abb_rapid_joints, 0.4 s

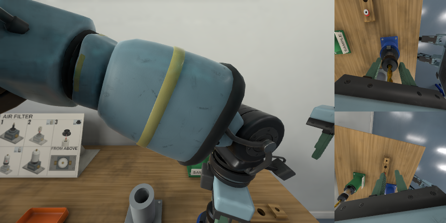R joints 152 69 -95 105 -70 114 -76, 421 -397 273, 0 -1 -100, -90 -43 1, 26. L joints 164 -9 -112 94 -40 66 154, 356 -111 187, 0 0 -100, -95 31 0, 49. Torso joints 398. Head 0 22. Camera 210 0 481, 93 0 -37, 0 -100 0
T_ROB_R: MoveAbsJ [151.9,68.7,-94.6,104.7,-70.1,113.5,-75.7], vmax, fine, tool0;
T_ROB_R: g_MoveTo 25.7;
T_ROB_L: MoveAbsJ [164.2,-8.7,-112.0,93.6,-40.1,66.1,153.6], vmax, fine, tool0;
T_ROB_L: g_MoveTo 48.7;
Set_torso [398.0];
Set_head [0.0,21.5];

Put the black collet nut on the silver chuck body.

T_ROB_R: MoveAbsJ [151.9,68.7,-94.6,104.8,-70.1,113.5,-75.7], vmax, fine, tool0;
T_ROB_L: MoveAbsJ [164.2,-8.6,-111.9,93.6,-40.1,66.2,153.6], vmax, fine, tool0;
T_ROB_L: g_MoveTo 31.2;
